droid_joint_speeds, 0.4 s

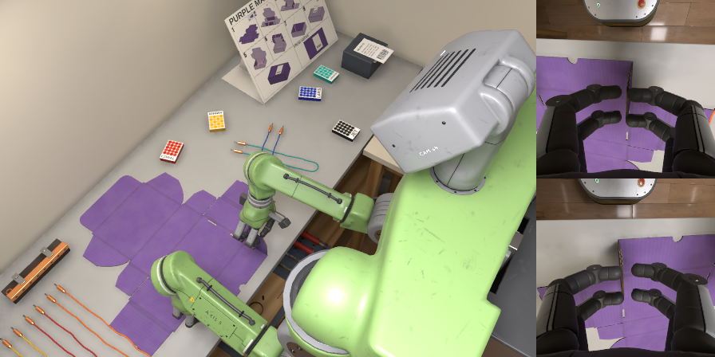R joints -13 -25 51 77 54 -125 -31, 413 -78 841, 2 17 -98, 0 98 17, 9, tips 18 -10 123, 18 15 129, -18 15 129, -18 -10 124. L joints -2 -29 57 74 54 -126 -42, 414 145 840, 1 -17 -99, 0 99 -17, 6, tips 18 9 122, 18 -13 128, -18 -13 128, -18 8 123. Torso joints 751. Base. Camera 1 453 2043, 33 -48 -81, -83 -56 0

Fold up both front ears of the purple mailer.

[-0.03, 0.03, -0.07, -0.02, -0.11, 0.08, -0.03, 0.86, 0.000, -0.001, 0.003, 0.000, 0.003, 0.000, 0.000, 0.003, 0.000, 0.000, -0.003, 0.001, -0.04, 0.04, -0.07, -0.02, -0.12, 0.08, -0.03, 0.87, 0.000, 0.003, 0.003, 0.000, -0.004, 0.002, 0.000, -0.004, 0.002, 0.000, 0.006, 0.004, -0.003, -0.001, 0.000, 0.000]
